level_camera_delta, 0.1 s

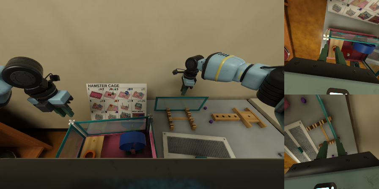R 277 444 469, -1 100 -2, 17 2 98, 28. L -328 353 232, 0 100 0, 100 0 0, 24. Base. Head 0 45. Camera 1436, 0 71 71, 100 0 0

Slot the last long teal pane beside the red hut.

R514515509501485500500 L500500500500500500500 B500500500 E499500
